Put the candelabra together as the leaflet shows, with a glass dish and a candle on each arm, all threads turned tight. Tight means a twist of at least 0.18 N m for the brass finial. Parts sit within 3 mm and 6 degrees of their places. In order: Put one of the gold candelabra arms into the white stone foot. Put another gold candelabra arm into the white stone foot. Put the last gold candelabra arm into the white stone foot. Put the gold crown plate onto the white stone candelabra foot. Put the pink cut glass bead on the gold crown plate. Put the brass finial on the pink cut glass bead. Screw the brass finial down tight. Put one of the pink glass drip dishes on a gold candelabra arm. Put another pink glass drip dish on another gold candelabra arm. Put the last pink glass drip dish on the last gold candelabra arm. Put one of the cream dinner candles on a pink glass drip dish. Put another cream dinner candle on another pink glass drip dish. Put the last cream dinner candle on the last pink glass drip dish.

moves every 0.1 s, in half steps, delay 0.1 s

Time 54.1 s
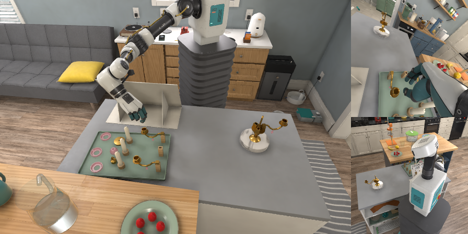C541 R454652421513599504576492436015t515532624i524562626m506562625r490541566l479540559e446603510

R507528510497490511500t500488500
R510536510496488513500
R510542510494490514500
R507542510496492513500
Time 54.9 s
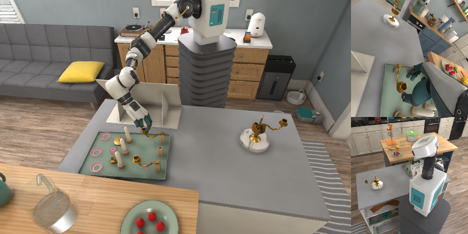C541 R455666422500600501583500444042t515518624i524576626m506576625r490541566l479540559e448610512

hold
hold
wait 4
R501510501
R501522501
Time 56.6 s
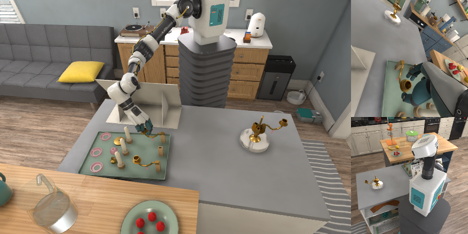C541 R455673422500600500583500444039t515520624i524573626m506574625r490541566l479540559e451614511

Rt500504500i500495499
Rt501506498i499494498m500498499
Rt502520493i498487496m500492496r500500497l500500498
Rt502523492i498487496m500491495
Rt502519494i498489497m500493497r500500497l501500497
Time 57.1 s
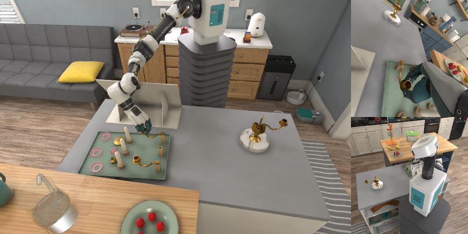C541 R455673422500600500583500444019t515529624i524564626m506563625r490541565l478540558e451614511

Rt502519494i498487496m500492497r500500497
Rr500500497l501501498
Rt501518494i498488496l500500498
R503496503501500499500t501517495i498489497m500493498r500500497l500500498
R500494503503500491500t501516495l500500498
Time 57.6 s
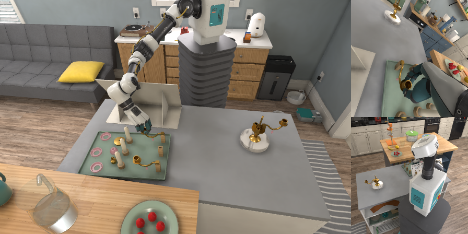C541 R455673422500600500583500444019t515529624i524564626m506563625r490541561l479540555e451614511

R500494503503500486500r500501497l500501498
R499492501504500484500t501515496i498490497m499494497l500501498
R500490503503500486500t501514496r500501498l500501498
R503488503503500491500t501513496r500501498
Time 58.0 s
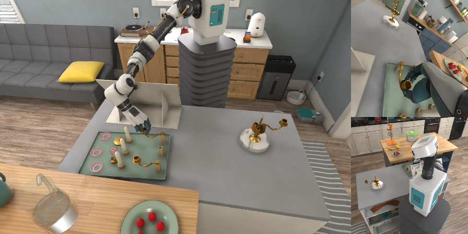C541 R455672422508600502582495443019t515529624i524564626m506563625r490541558l479541552e454613507

R503486506t501512497m500495498l500501499
Rr499501499
Rt502514496r499501499
hold
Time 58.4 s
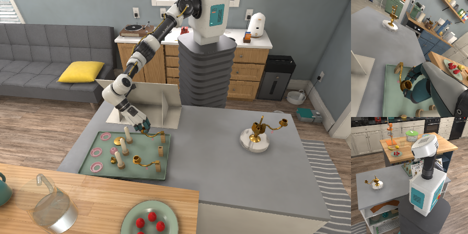C541 R455671422511599504582493443019t514529624i524564626m506563625r490542556l478542551e454612506

R503494503
hold
R503490503
R504484504
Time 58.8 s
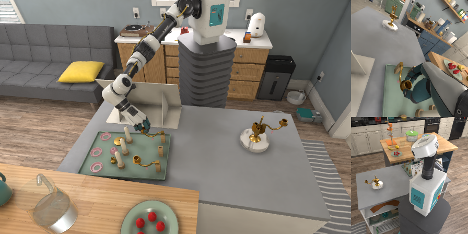C541 R455671422511599504582493443019t515529624i524564626m506563625r490543556l478542551e454612506

R501476504
R501468504t502515496i499490497m500494498
R503464506499498499500t502517495i499489497m500493498
R506464506500492500500t502519494i498488496m500492497
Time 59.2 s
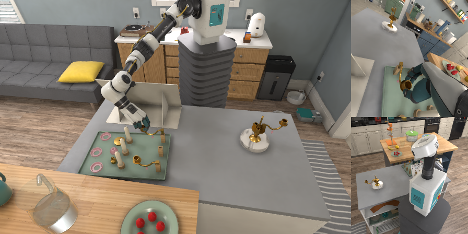C541 R455666422511599504582493443019t515529624i524564626m506563625r490543556l478542551e453611507

R509462506500488500500t503520494i498487496
R511452506500484500500t503519494i498488496
R513446507500482500500
R513444507500480500500t503518495
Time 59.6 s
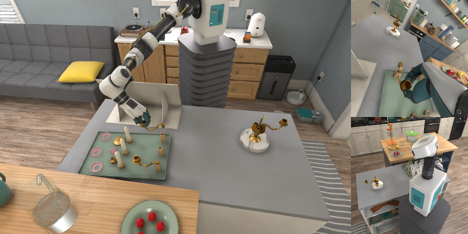C541 R456659422511599504587492451019t514529624i525563626m506563625r490543556l478542551e452608506

R511454508501484499500
R510464507501488499500t503517495i497489496m500493497
R506478506500492500500t503516495
R504488504i498490497
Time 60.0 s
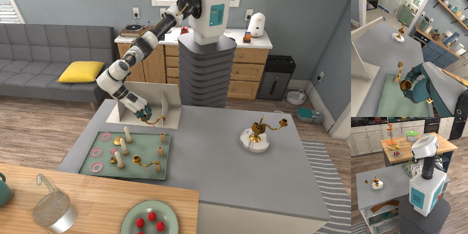C541 R458651423511599506591492460019t514529624i525563626m506563625r490543556l478542551e452605503

R503494506m500494498
hold
hold
hold
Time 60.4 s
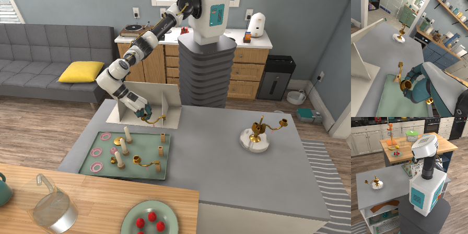C541 R458650423511599506592492462019t515529624i525564626m506563625r490543556l478542551e452605503

hold
hold
R503496506
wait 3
B501501503
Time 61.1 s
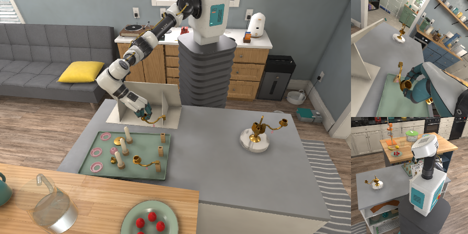C541 R458651423511599506592492461019t515529624i525564626m506563625r490543556l478542551e452605503

B504503513
B507506527
B511510541
B515513553
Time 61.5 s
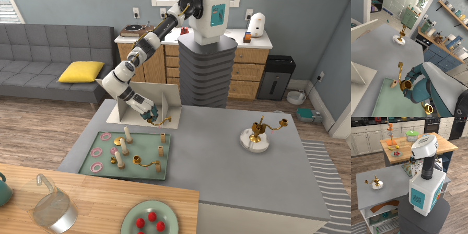C541 R465650420511599506593492465019t515529624i525564626m506563625r490543556l478542551e457605499

B517515562
B518517569
B520519574
B520519575
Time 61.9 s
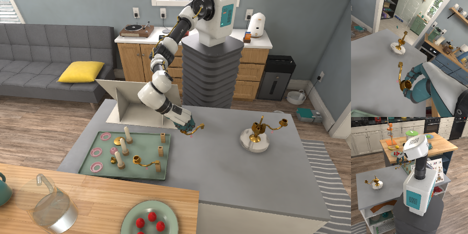C541 R503651403509599508598492482019t515529624i525564626m506563625r490543556l478542551e480605480

B519517571
B517516567
B515514558
B513512548
